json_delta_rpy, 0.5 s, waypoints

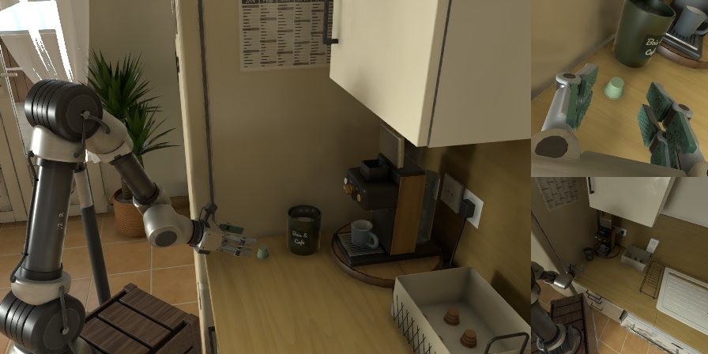R 389 432 76, 37 80 -47, 91 -42 0, 60. Camera 1058 -450 817, -50 75 -44, 83 55 -1

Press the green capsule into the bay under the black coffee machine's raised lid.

{"arm": {"position": {"x": 27.9, "y": 60.2, "z": -24.9}, "rotation": {"roll": -0.5, "pitch": -0.2, "yaw": 0.0}, "grip": 0.41}}
